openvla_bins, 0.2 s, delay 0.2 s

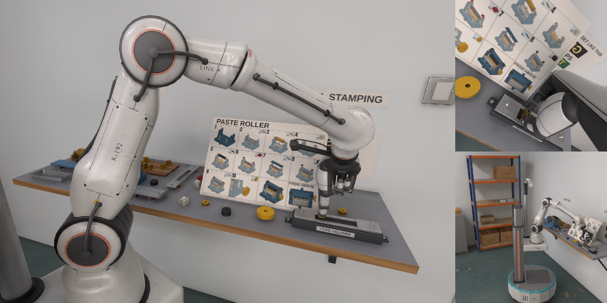R 279 163 718, -3 97 26, 34 -23 91, 3, tips 21 49 176, 22 84 178, 9 64 89, -14 60 80, -31 60 72. Base. Camera 452, 2 -95 -33

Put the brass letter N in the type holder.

128 128 128 127 129 129 0 128 128 128 128 128 128 128 128 128 128 128 128 128 128 128 128 128 128
